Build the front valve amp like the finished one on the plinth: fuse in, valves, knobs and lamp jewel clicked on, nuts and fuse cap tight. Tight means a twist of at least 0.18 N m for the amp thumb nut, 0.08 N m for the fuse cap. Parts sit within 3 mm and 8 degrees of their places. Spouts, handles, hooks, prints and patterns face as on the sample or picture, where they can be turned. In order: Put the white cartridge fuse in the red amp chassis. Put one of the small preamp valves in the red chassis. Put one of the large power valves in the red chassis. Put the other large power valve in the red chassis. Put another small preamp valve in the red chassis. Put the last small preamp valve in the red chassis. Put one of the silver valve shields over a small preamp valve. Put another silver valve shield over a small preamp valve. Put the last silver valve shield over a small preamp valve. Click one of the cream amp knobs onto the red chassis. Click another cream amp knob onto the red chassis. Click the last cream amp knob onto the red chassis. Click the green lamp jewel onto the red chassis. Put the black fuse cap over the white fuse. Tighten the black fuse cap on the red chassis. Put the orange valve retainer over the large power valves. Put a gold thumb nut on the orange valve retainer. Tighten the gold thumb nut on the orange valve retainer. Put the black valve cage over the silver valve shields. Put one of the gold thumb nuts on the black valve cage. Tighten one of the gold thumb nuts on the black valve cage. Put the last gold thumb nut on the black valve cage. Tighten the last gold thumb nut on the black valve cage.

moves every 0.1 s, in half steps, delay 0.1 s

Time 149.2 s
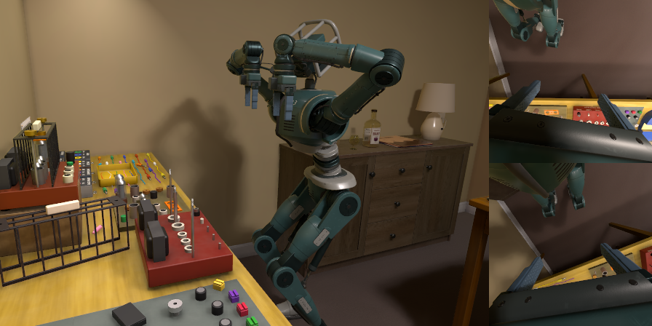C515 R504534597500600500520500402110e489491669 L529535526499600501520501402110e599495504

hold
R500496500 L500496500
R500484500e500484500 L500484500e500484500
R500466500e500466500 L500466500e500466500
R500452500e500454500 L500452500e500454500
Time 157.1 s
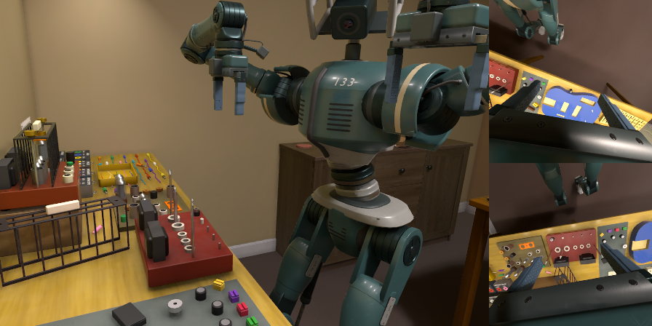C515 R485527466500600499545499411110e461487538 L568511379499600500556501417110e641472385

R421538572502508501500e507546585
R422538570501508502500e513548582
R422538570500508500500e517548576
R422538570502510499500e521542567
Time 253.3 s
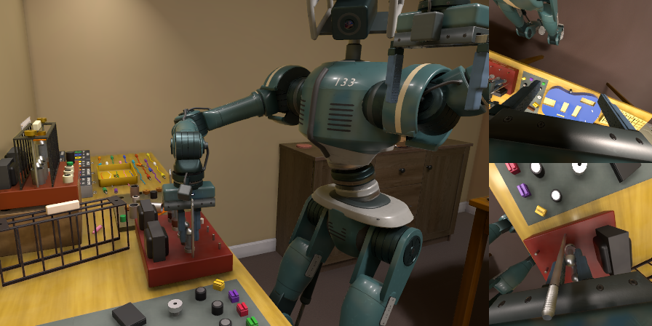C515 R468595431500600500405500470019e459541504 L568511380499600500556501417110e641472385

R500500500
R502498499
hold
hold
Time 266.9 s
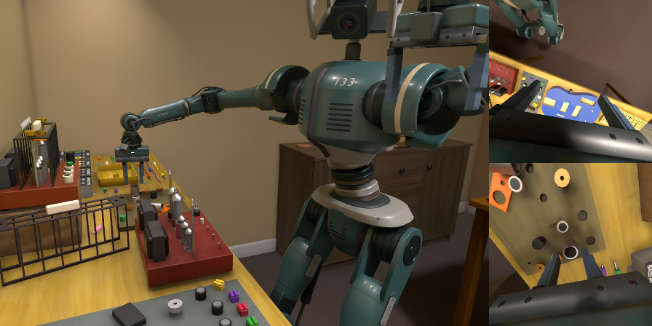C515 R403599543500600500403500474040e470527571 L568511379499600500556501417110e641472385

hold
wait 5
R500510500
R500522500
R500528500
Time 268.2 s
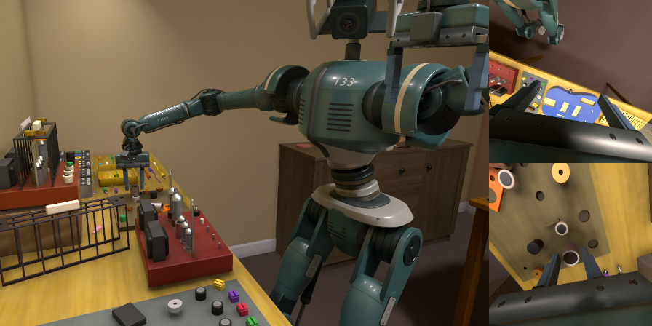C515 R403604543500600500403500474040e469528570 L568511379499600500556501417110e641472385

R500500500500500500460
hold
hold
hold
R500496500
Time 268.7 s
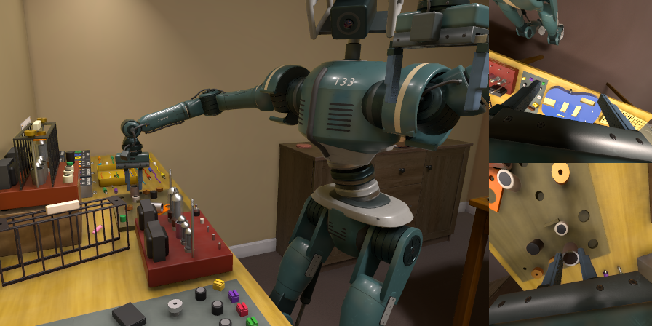C515 R403604543500600500403500474029e469528570 L568511379499600500556501417110e641472385

R501478498
R505456495
R511432480
R521416463
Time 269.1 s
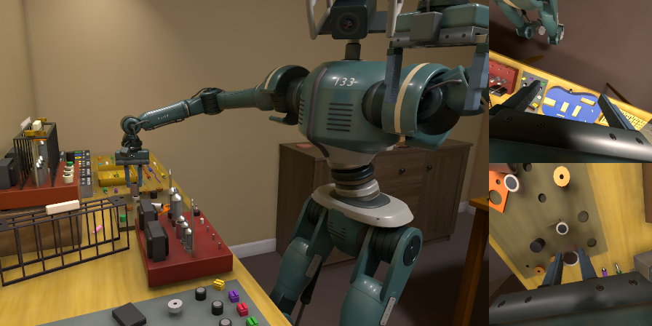C515 R404598543500600500403500474028e470526572 L568511379499600500556501417110e641472385

R531412448
R538418437
R543428430
R545434425
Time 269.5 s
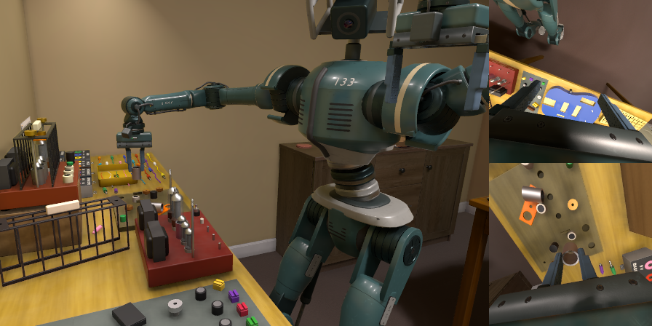C515 R410580531500600500403500474028e471522573 L568511379499600500556501417110e641472385

R546440421
R548444418
R549450416e478490473
R553454415
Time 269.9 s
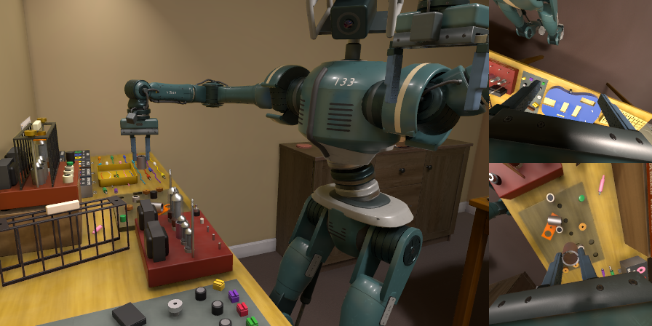C515 R420568514500600500403500474028e468521569 L568511379499600500556501417110e641472385

R552458413
R552462413500500500500
R552464411
R555468408
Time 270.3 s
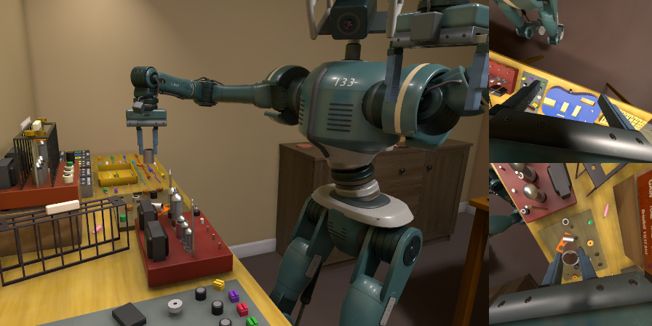C515 R431559496500600500403500474028e462520560 L568511379499600500556501417110e641472385

R555474408
R557478407
R557484407e473486425
R556488405e480472421
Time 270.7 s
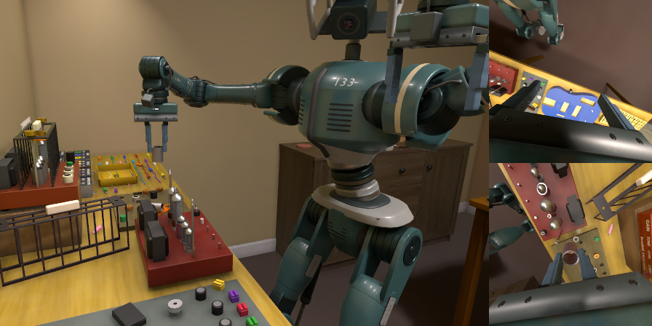C515 R443554476500600500403500474028e456518545 L568511379499600500556501417110e641472385

R556496405e483474416
R555504406
R555518408
R554534412
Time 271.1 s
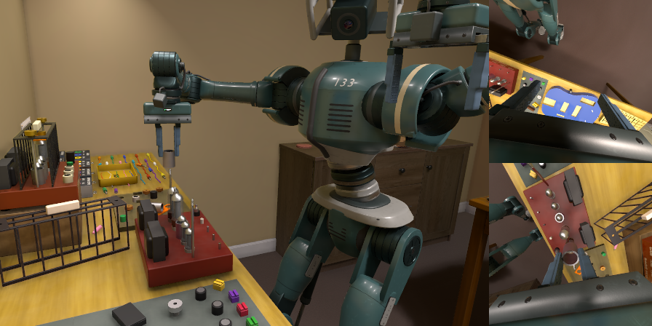C515 R454554457500600500403500474028e453515527 L568511379499600500556501417110e641472385

R549552422
R538568435
R525578458
R514576477
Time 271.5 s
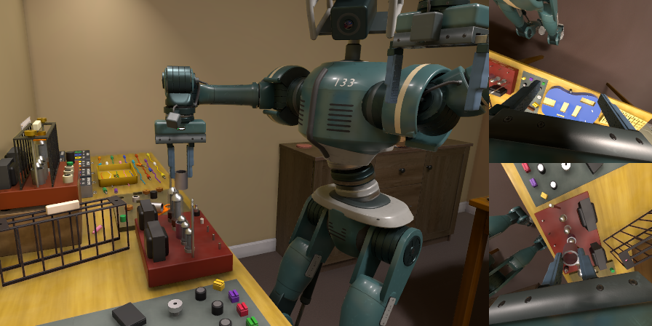C515 R464566441500600501403500474028e454521513 L568511379499600500556501417110e641472385

R506564492
R501546498
R500528500
R498512501
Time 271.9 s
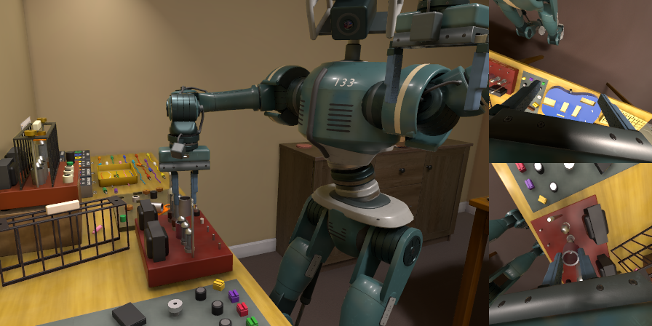C515 R465578439500600500403500474028e454526513 L568511379499600500556501417110e641472385

R498504501
hold
hold
hold
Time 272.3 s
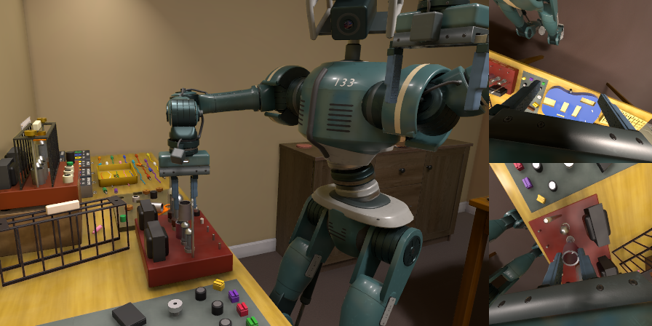C515 R465579439500600500403500474028e454527513 L568511379499600500556501417110e641472385

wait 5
R500510500500500500509
R502522499
R502540499
R500550500500500500509
R500550500
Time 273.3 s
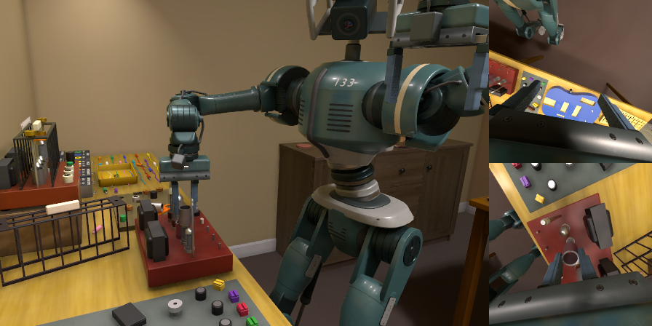C515 R465585439500600500403500474029e455530513 L568511379499600500556501417110e641472385

R500540500
R500530500500500500509
R500522500
R500518500
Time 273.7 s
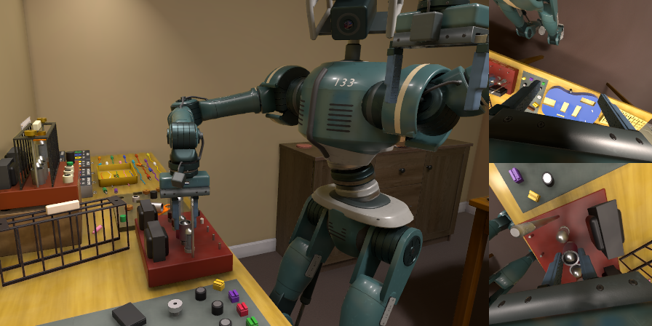C515 R465593440500600501403500474029e455533513 L568511379499600500556501417110e641472385

R500516500
hold
hold
hold
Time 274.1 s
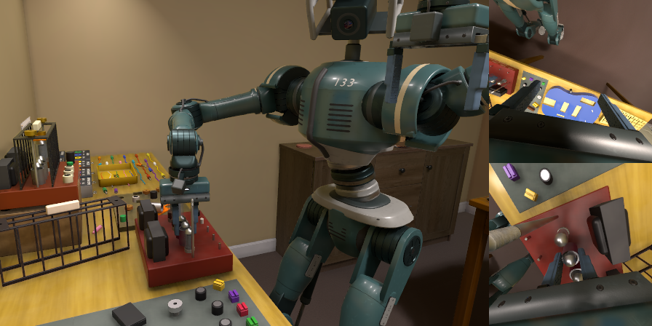C515 R465595440500600500403500474029e456534513 L568511379499600500556501417110e641472385

R502502499500500500510
hold
hold
hold
R498488501
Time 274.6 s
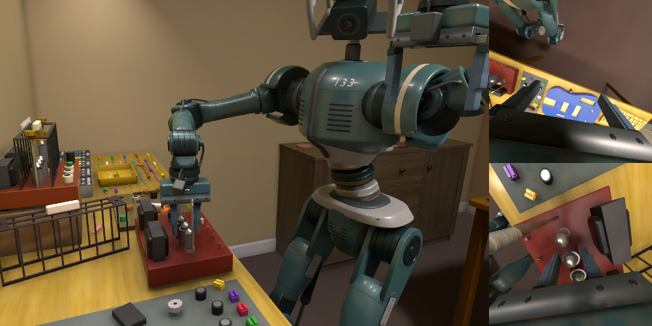C515 R465595439500600500403500474039e456534513 L568511379499600500556501417110e641472385

R498466501
R496436507502496499500
R489412522506488500500
R480408539509480504500
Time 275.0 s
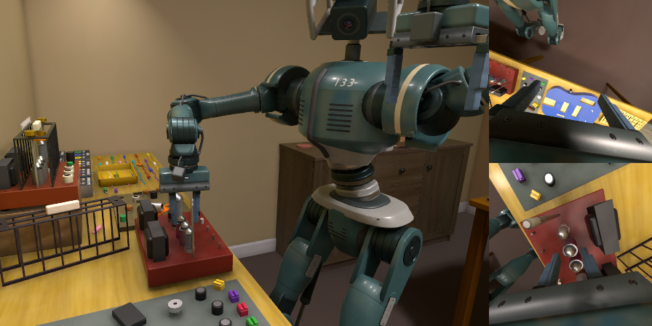C515 R464584441500600502404500471039e454529514 L568511379499600500556501417110e641472385

R472414556514472506500
R468432565516466506500
R467446567517464508500
R467460567515464508500e498456544 Le499500498
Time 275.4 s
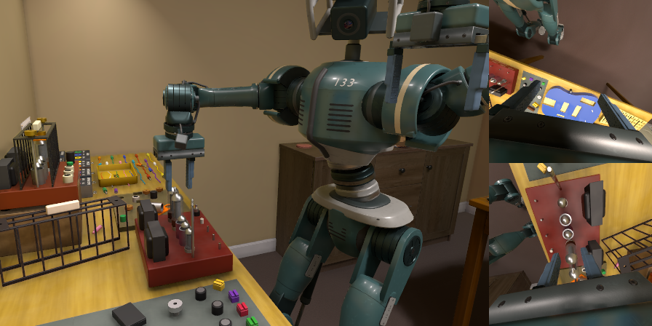C515 R458568454493599511414500450039e453520521 L568511379499600500556501417110e641472385

R467470567515464510500e501452548
R467478567515466510500e503464549
R467484567514466513500e506478550
R467490567514466513500
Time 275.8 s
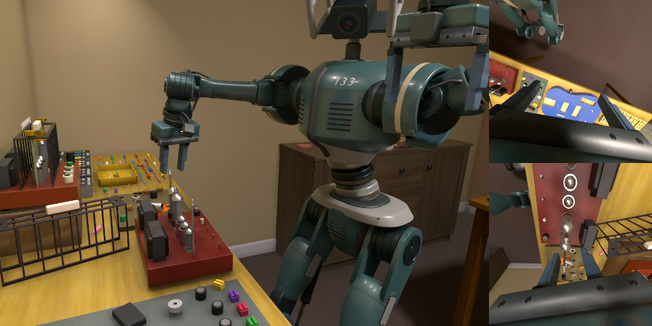C515 R451563468482597518429500429039e454512532 L568511379499600500556501417110e641473385

R467496567512466513500
R467504567510464514500
R465510568510464514500
R465516568509466516500
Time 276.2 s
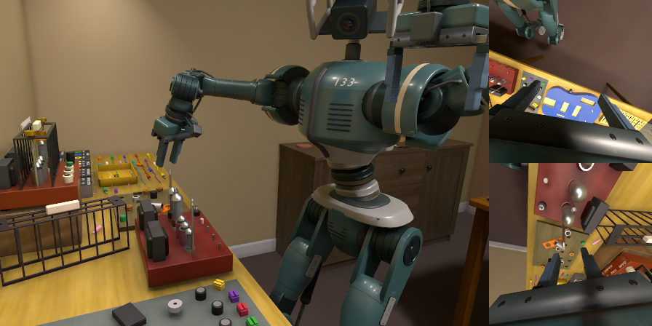C515 R444564482468593519450500414039e457512546 L568511379499600500556501417110e641472385

R467524567509466516500
R467534567507464517500
R467548567507464517500
R470564563504468515500
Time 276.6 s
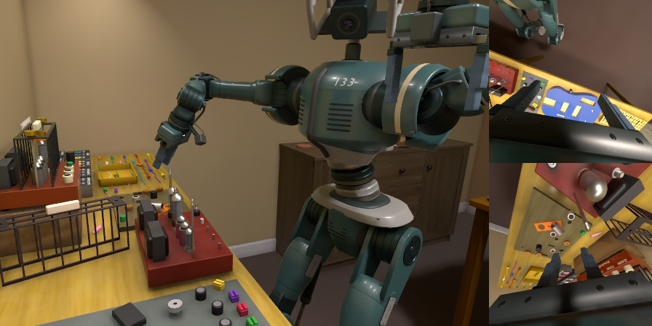C515 R437571496453587513473500404039e464516563 L568511379499600500556501417110e641472385

R473582558504470513500
R478590546501476512500
R485590529500484508500
R492576515499492504500
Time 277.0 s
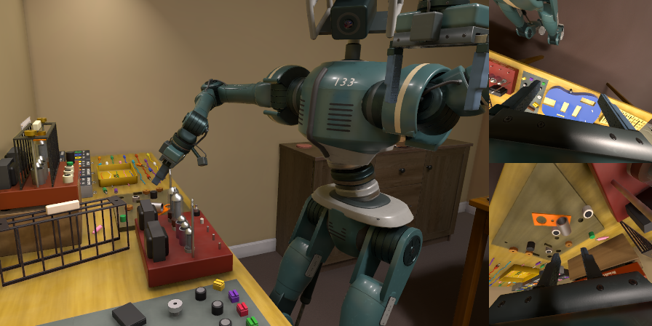C515 R433589506444583506491500400039e471521574 L568511380499600500556501417110e641472385

R497560505
R501540502
R500520500500500500500
R500506500
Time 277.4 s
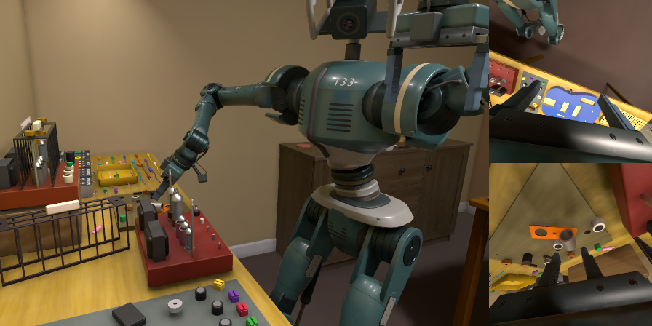C515 R432598507443582505492500400039e471523572 L568511379499600500556501417110e641472385

R500502500
hold
hold
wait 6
R498514501
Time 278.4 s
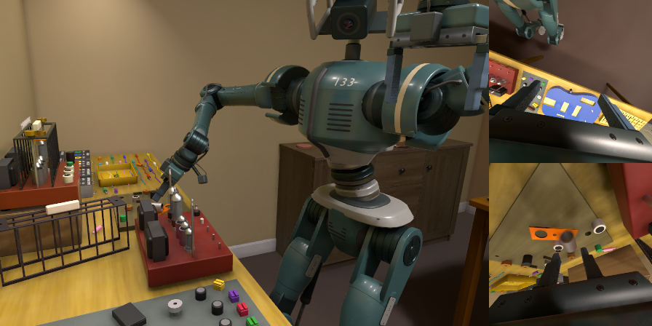C515 R432598507443582505492500400039e471523572 L568511379499600500556501417110e641472385

R498526501
R500532500
R500532500
R501530502
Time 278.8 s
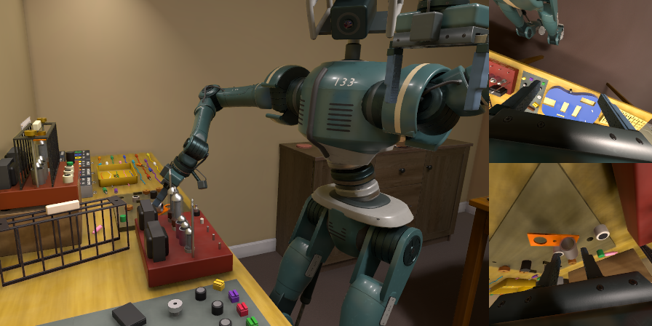C515 R432604507443582505492500400039e469525571 L568511379499600500556501417110e641472385

R500526500
R500516500
R500506500
hold
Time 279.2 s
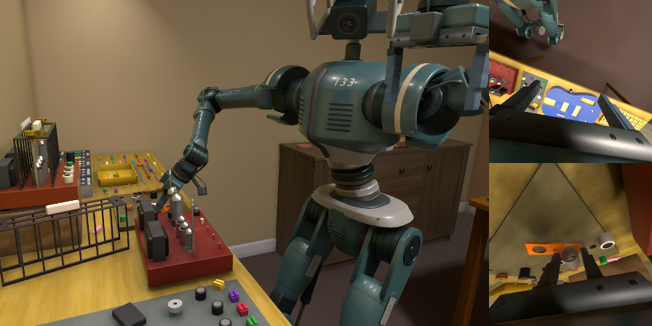C515 R432608507443582505492500400039e469526569 L568511379499600500556501417110e641472385

R500498500501500502461
hold
R502500499500500500500
hold
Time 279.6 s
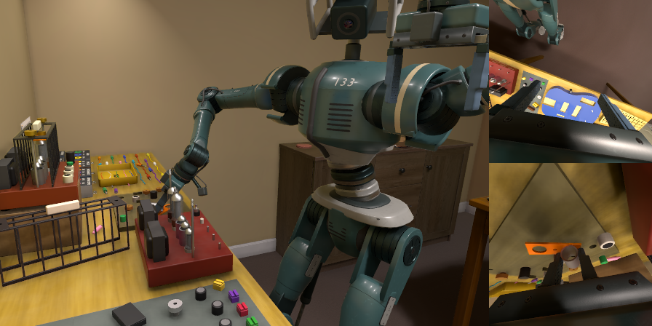C515 R432607507443582505492501400029e469526569 L568511379499600500556501417110e641472385

R500498500
R501482504498502494500
R500466506499506490500
R501464512498512480500
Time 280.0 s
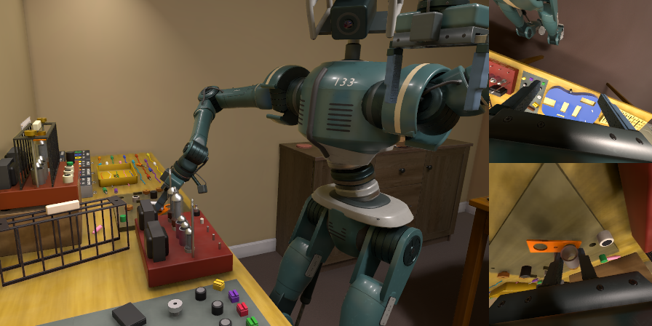C515 R432604508446584506490500401028e470525571 L568511379499600500556501417110e641472385

R502470516496518472500
R503478518495520468500
R505484517493520469500
R505490517493518469500
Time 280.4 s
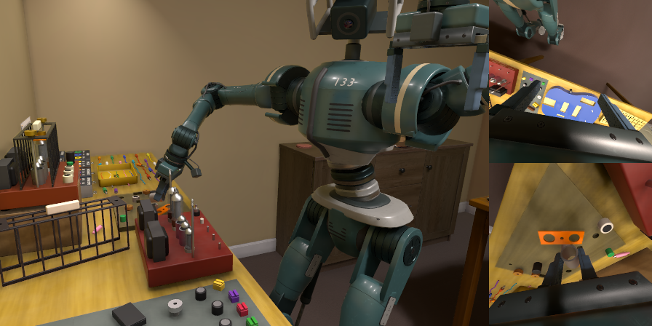C515 R433599511466594508477500403028e471522574 L568511379499600500556501417110e641472385

R504492515491518467500
R504492515491520467500
R505494517489520470500
R503496518487520470500
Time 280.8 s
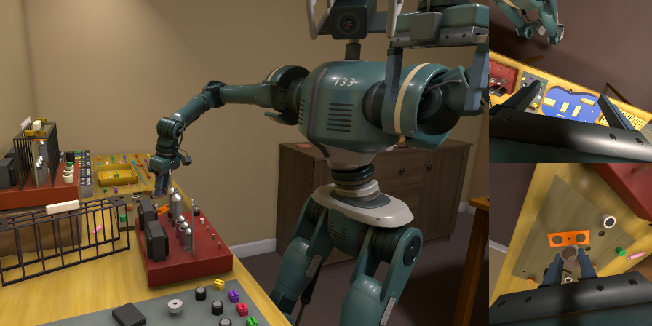C515 R434597515489599505463501407028e473521575 L568511379499600500556501417110e641472385

R503496518487520470500
R505496517486518471500
R507498517484518471500
R505500517484520471500
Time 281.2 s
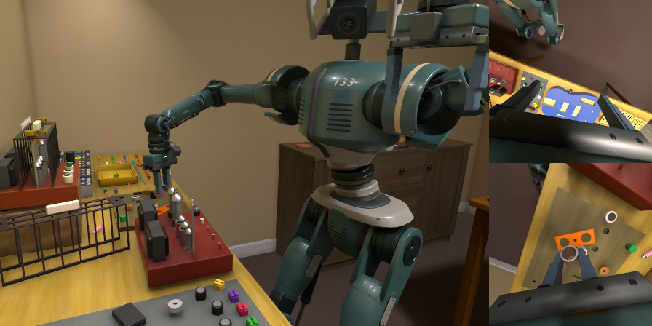C515 R435597518511599494451500413028e474520577 L568511379499600500556501417110e641472385

R505500517484520471500
R505500517482520472500
R505500517480520474500
R505502517480520474500
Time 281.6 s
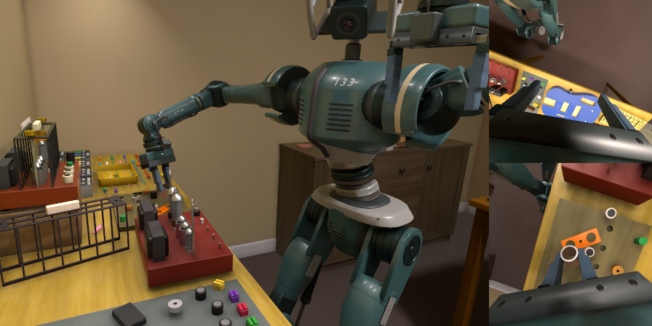C515 R436597522528594478439500421028e475521578 L568511379499600500556501417110e641472385

R505502517480518474500
R505504517478518475500
R505504517476520475500
R505506517475520478500
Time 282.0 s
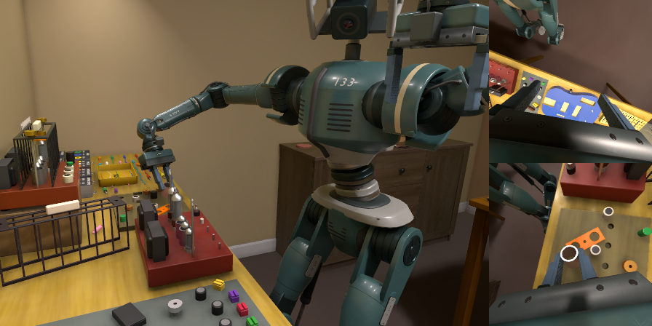C515 R437597526540582460428501430028e476522578 L568511379499600500556501417110e641472385

R505506517475520478500
R505508517475520478500
R504510515476518480500
R502516514477516484500e493510490
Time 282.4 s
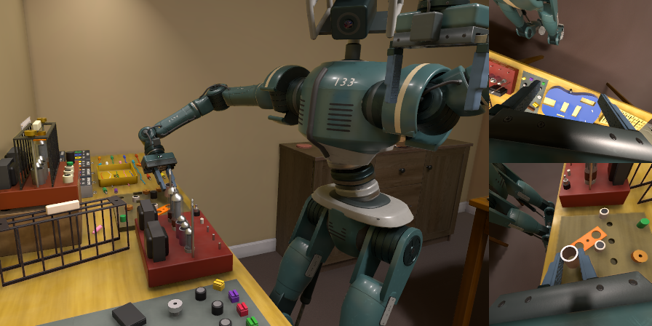C515 R437599529544567440419501441028e476525578 L568511379499600500556501417110e641472385

R503520512480514487500
R502514506488510493500
R503510503495504497500
R500504500
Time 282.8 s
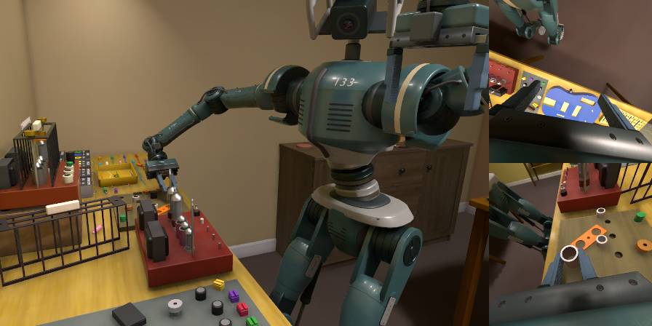C515 R438602531543558431415500447028e474527576 L568511379499600500556501417110e641472385

hold
hold
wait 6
R500508500
R500514500
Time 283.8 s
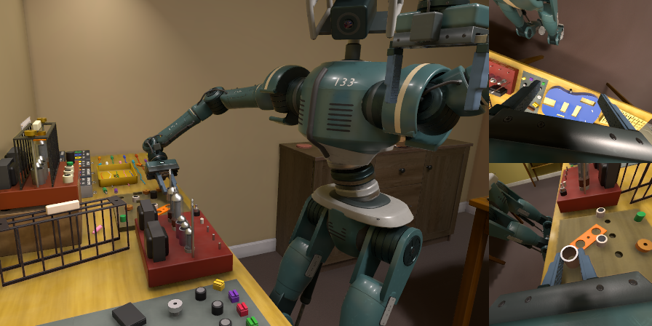C515 R438602531543558431415500447028e474527576 L568511379499600500556501417110e641472385

R500514500
R500510500
hold
R499502498500500500511
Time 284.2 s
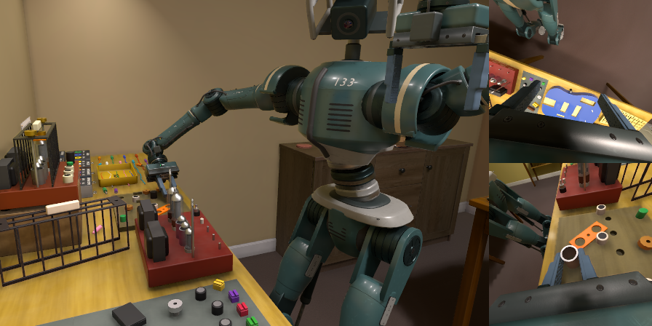C515 R438605531543558431415500447028e473528575 L568511379499600500556501417110e641472385

hold
hold
hold
R500498500502500501500
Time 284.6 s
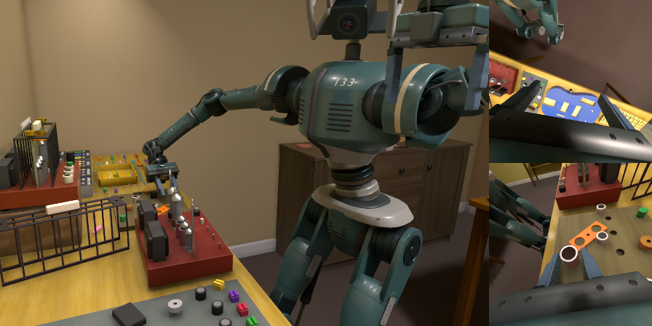C515 R438605531543558431415500447039e473528575 L568511379499600500556501417110e641472385

R500488500508502506500
R499478502517504510500
R499476502525506514500
R499482502530506517500
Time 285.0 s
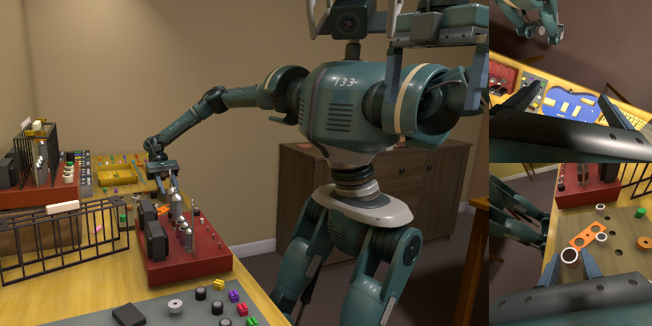C515 R438602531539565435414500449039e478523580 L568511379499600500556501417110e641472385

R501488502532508518500
R498492501532508518500
R498492501532508516500
R498494501532508516500
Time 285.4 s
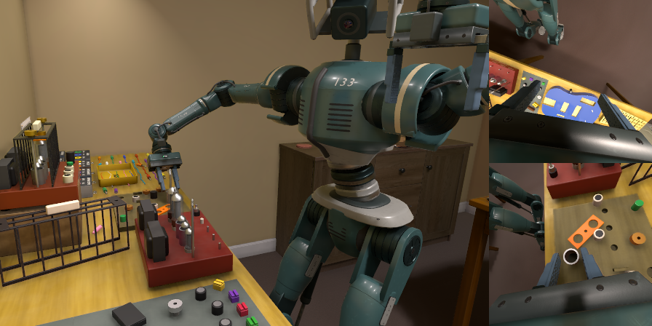C515 R438600531527583450412500453039e484519585 L568511379499600500556501417110e641472385

R501496502532508516500
R501496502532506516500
R498498501533506514500
R498498501533508514500
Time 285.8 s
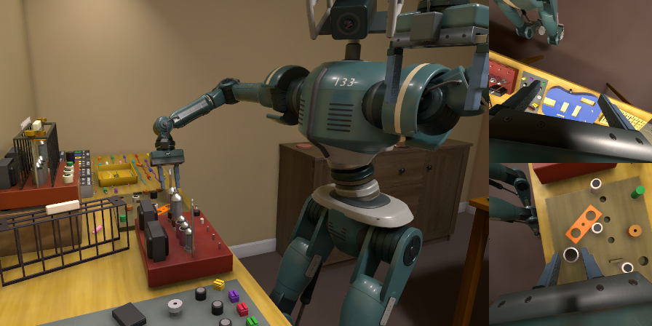C515 R438599531514594470409500458039e486518587 L568511379499600500556501417110e641472385

R500498500533508514500
R500498500533508514500
R498500501529506513500
R498502501521506509500
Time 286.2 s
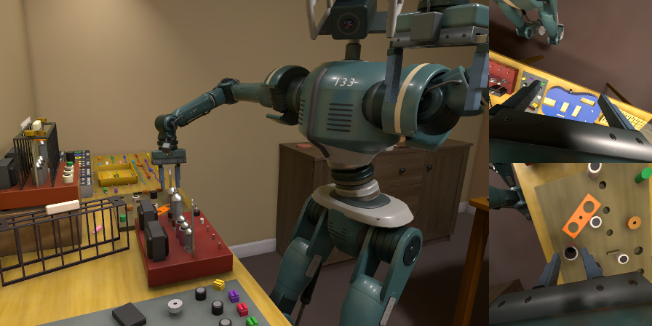C515 R438598531504600493407501463039e484519586 L568511379499600500556501417110e641472385

R501502502512504505500
R501502502
R500502500
hold
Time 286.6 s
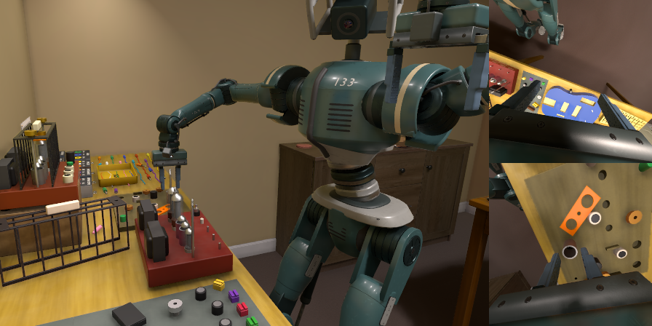C515 R437599532500600500406500465039e483519585 L568511379499600500556501417110e641472385

hold
hold
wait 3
R502512501
R502522501
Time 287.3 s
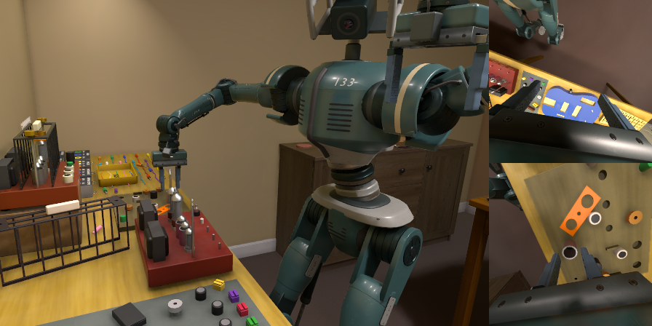C515 R437599532500600500406500465039e483519585 L568511379499600500556501417110e641472385

R502526499
R500524500
hold
R500506500
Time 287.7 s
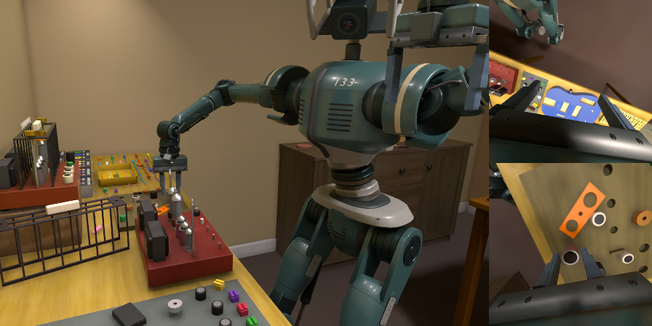C515 R438604532500600500406500465039e482520584 L568511379499600500556501417110e641472385

hold
R500500500502500499461
hold
hold
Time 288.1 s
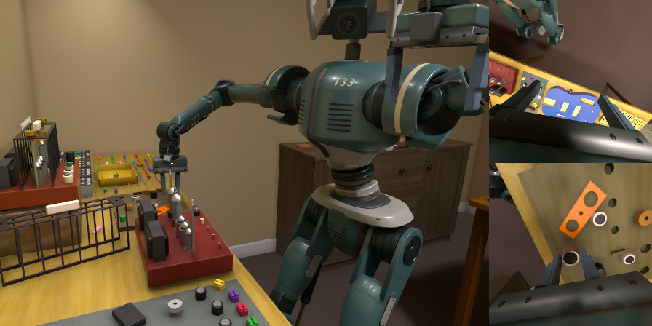C515 R438604532500600501406501465030e481520584 L568511379499600500556501417110e641472385

hold
R501490498
R504470491
R513452473
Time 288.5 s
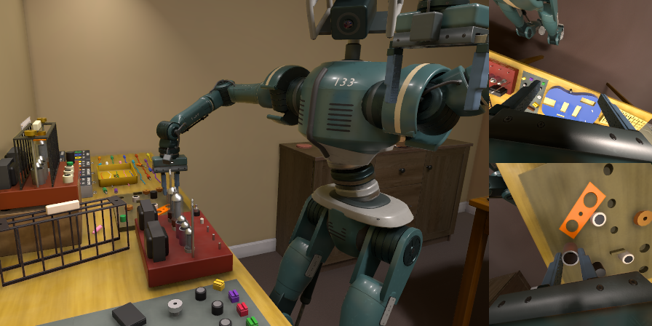C515 R438602531500600501406501465029e482520584 L568511379499600500556501417110e641472385

R528442451
R541442432
R553446423
R561454423499502498500
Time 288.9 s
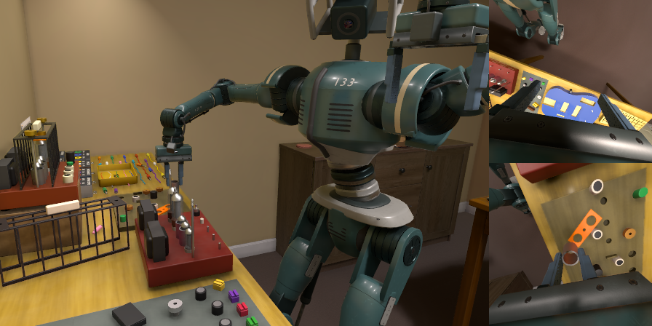C515 R446590518500600501406500465029e480519582 L568511379499600500556501417110e641472385

R567460421
R567464419500502500500e460496461 Le500500500
R564468418
R557468413
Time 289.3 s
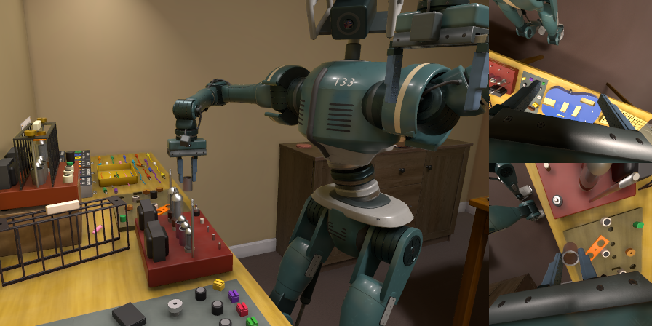C515 R459582501500600501406500466029e471519574 L568511379499600500556501417110e641472385

R551472407499502498500
R539474402
R529476396
R518478393498502501500e454492386
